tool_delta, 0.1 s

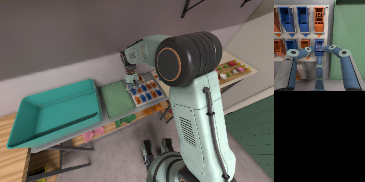R -27 551 392, 7 98 -16, -99 9 12, 31, tips 0 -24 147, 20 12 146, -20 12 147. Camera 592, 0 83 56, 100 0 0

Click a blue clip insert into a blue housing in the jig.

R504498499494490500501t500500500i500500500m500500499
